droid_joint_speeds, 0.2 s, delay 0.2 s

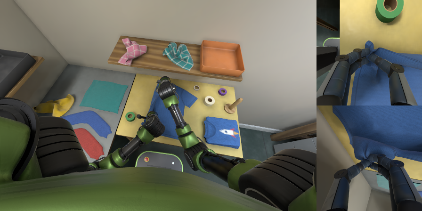R joints -32 10 100 -28 -51 -128, 601 68 100, 38 31 -87, -92 16 -35, 0, tips 0 -6 142, 12 7 144, -12 7 144. L joints -45 -19 127 -38 -85 -151, 335 117 51, 2 34 -94, 100 -6 0, 0, tips 0 7 142, 12 -6 144, -12 -6 144. Torso joints 595. Base. Camera 95 9 801, 45 6 -89, 13 -99 0

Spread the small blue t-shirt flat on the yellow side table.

[0.14, -0.03, -0.04, 0.15, -0.08, 0.14, 1.00, 0.000, 0.000, 0.000, 0.000, 0.000, 0.000, 0.000, 0.000, 0.000, -0.15, 0.04, -0.09, -0.10, -0.03, -0.04, 1.00, 0.000, 0.000, 0.000, 0.000, 0.000, 0.000, 0.000, 0.000, 0.000, 0.000, 0.000, 0.000, 0.00]
